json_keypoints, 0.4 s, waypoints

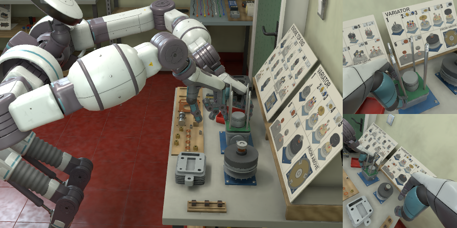R 720 -445 287, 0 0 -100, 94 34 0, 8, tips 21 38 153, 23 79 154, 9 54 93. L 843 -99 89, 0 -31 -95, -100 0 0, 34, tips 22 -26 153, 22 -106 155, 9 -55 79. Base. Camera 686 -1513 896, -5 87 -49, 100 5 -1
{"right": {"points": [719.7, -444.6, 406.6, 706.4, -449.6, 286.6, 732.9, -439.9, 286.6], "thumb": [20.8, 37.7, 153.1], "index": [23.3, 78.8, 154.5], "middle": [8.9, 53.9, 93.0]}, "left": {"points": [843.2, -62.0, 203.1, 815.8, -99.6, 89.2, 870.1, -99.3, 88.9], "thumb": [21.8, -25.6, 153.1], "index": [21.9, -105.5, 154.6], "middle": [8.9, -54.9, 79.1]}, "base": [0.0, 0.0, 0.000]}

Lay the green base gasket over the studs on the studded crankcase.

{"right": {"points": [720.0, -444.6, 406.3, 706.8, -449.6, 286.4, 733.0, -440.0, 286.3], "thumb": [21.1, 38.3, 153.1], "index": [23.1, 78.6, 154.5], "middle": [8.9, 54.0, 93.2]}, "left": {"points": [843.0, -60.2, 201.6, 823.4, -97.8, 87.6, 862.3, -97.6, 87.5], "thumb": [22.6, -33.8, 151.4], "index": [22.4, -99.1, 154.7], "middle": [8.9, -54.9, 79.0]}, "base": [-0.1, 0.0, 0.000]}
